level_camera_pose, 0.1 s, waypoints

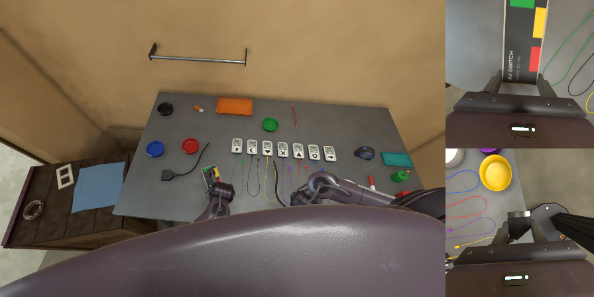R 281 729 109, 24 97 -6, -25 0 -97, 46. L -21 799 228, -9 97 24, 94 0 34, 70. Base. Head -12 60. Camera 839, 0 87 50, 100 0 0
R570682277524597494475500403046 L495700307491597524594500534070 B500500500 E500500

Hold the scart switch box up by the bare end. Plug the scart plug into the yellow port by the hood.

R567682280524597491466500406036 L495698307491597524594500535060 E503499
